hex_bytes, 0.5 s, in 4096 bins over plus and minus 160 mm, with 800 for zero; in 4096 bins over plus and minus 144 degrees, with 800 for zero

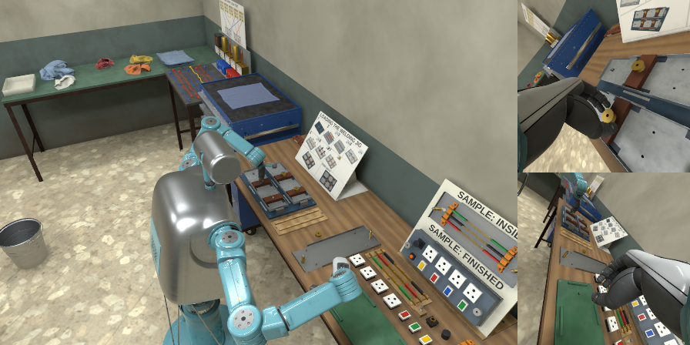R 219 1007 820, 6 97 25, 20 -26 94, 22, tips 15 29 124, 22 65 125, 4 65 125. L -27 1132 1561, 0 100 0, -2 0 -100, 31, tips 15 -23 124, 24 -70 126, 7 -70 125. Base. Camera 1198, -2 57 82, 100 4 0

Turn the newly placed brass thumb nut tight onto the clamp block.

800800800800800800C51800800800800800800800800800800800800800800800C878047E68018008698017F685F801800800800
